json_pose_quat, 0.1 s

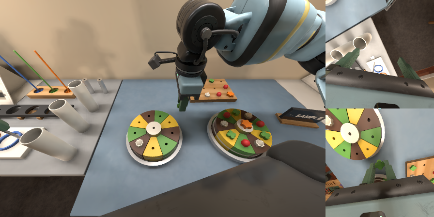R 429 -148 118, 1 0 -100, 97 -26 1, 27. L 380 308 194, -1 0 -100, -58 81 0, 110. Base. Head -16 50. Camera 214 -22 380, 62 -18 -77, -28 -96 0
{"right": {"position": [0.429, -0.148, 0.118], "rotation": [0.003, 0.793, 0.610, 0.005], "gripper": 0.027}, "left": {"position": [0.380, 0.308, 0.194], "rotation": [0.004, 0.306, -0.952, 0.000], "gripper": 0.110}, "base": [0.000, 0.000, 0.000], "head": [-0.281, 0.871]}

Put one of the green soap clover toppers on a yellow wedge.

{"right": {"position": [0.388, -0.094, 0.118], "rotation": [-0.006, 0.795, 0.606, 0.003], "gripper": 0.022}, "left": {"position": [0.380, 0.309, 0.194]}}
